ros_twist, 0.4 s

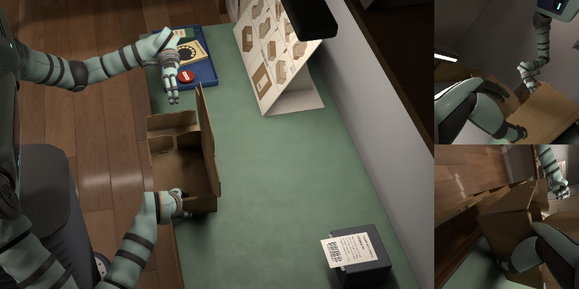R 483 -112 816, 49 -4 -87, 6 100 -2, 5, tips 11 31 103, 17 49 104, 3 49 104. L 493 207 908, 1 -72 -69, 0 69 -72, 57, tips 13 -5 105, 18 -74 105, 3 -74 105. Base. Camera 399 -1007 2095, 12 65 -75, 98 -19 -1

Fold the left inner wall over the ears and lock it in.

right_twist: {linear: {x: 0.000, y: 0.000, z: 0.000}, angular: {x: 0.00, y: 0.00, z: 0.00}}
right_gripper: {position: 0.000}
right_thumb: {thumb_x: 0.000, thumb_y: 0.000, thumb_z: 0.000}
right_index: {index_x: 0.000, index_y: 0.000, index_z: 0.000}
right_middle: {middle_x: 0.000, middle_y: 0.000, middle_z: 0.000}
left_twist: {linear: {x: -0.001, y: -0.031, z: -0.044}, angular: {x: -0.04, y: 0.00, z: 0.03}}
left_gripper: {position: 0.069}
left_thumb: {thumb_x: 0.000, thumb_y: 0.016, thumb_z: 0.000}
left_index: {index_x: 0.000, index_y: -0.014, index_z: 0.000}
left_middle: {middle_x: 0.000, middle_y: -0.015, middle_z: 0.000}
cmd_vel: {linear: {x: 0.000, y: 0.000}, angular: {z: 0.000}}
